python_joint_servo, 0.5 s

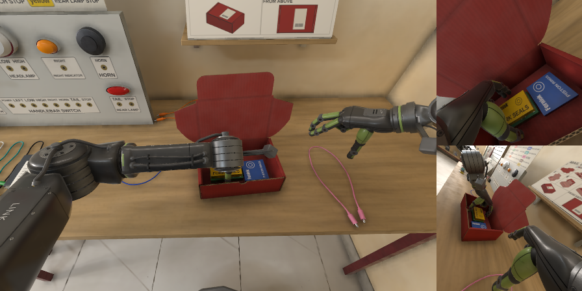R joints 8 72 2 103 109 -62 -43, 445 -355 146, 17 22 -96, 61 74 28, 96, tips 15 -12 123, 23 101 126, 7 106 125, -10 40 66, -22 39 60. L joints 73 7 -92 97 36 -88 91, 471 -72 34, 1 0 -100, -100 0 -1, 81, tips 15 1 124, 24 -94 126, 6 -94 126, -10 -40 66, -21 -39 59. Torso joints 398. Base. Camera 102 -12 546, 67 -7 -74, -11 -99 0
right.servo_j([0.137, 1.257, 0.037, 1.790, 1.907, -1.089, -0.757])
right.gripper.move(0.096)
right.move_thumb(0.015, -0.012, 0.123)
right.move_index(0.023, 0.101, 0.126)
right.move_middle(0.007, 0.106, 0.125)
right.move_ring(-0.010, 0.040, 0.066)
right.move_little(-0.022, 0.039, 0.060)
left.servo_j([1.278, 0.124, -1.598, 1.686, 0.621, -1.543, 1.591])
left.gripper.move(0.081)
left.move_thumb(0.015, 0.001, 0.124)
left.move_index(0.024, -0.094, 0.126)
left.move_middle(0.006, -0.094, 0.126)
left.move_ring(-0.010, -0.040, 0.066)
left.move_little(-0.021, -0.039, 0.059)
torso.move(0.398)
base.move(0.000, 0.000, 0.000)

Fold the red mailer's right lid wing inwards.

right.servo_j([0.173, 1.251, -0.019, 1.859, 1.838, -1.031, -0.652])
right.move_index(0.024, 0.106, 0.124)
right.move_middle(0.007, 0.107, 0.125)
left.servo_j([1.291, 0.203, -1.604, 1.716, 0.635, -1.479, 1.549])
left.move_index(0.024, -0.095, 0.125)
left.move_middle(0.006, -0.095, 0.126)
torso.move(0.399)
base.move(-0.011, -0.034, 0.025)
